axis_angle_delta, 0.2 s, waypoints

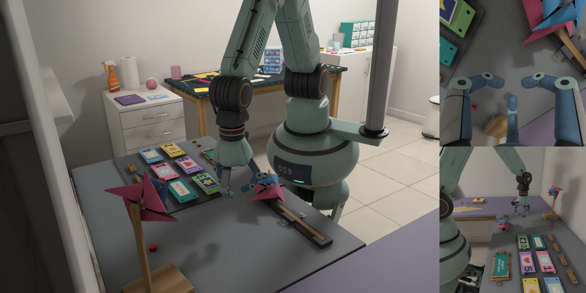R 421 46 866, 0 1 -100, 20 98 1, 31, tips 0 -23 133, 21 12 133, -21 11 132. Base. Camera 959 472 1301, -69 -60 -41, -64 77 -4

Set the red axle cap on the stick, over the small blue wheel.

position: 9.0 -2.9 -2.0; rotation: -0.24 -0.97 -0.01 0.5; gripper: 3.2; thumb: 0.0 -0.1 0.0; index: 0.0 0.0 0.0; middle: 0.0 0.0 0.0
base: 0.0 0.0 0.0
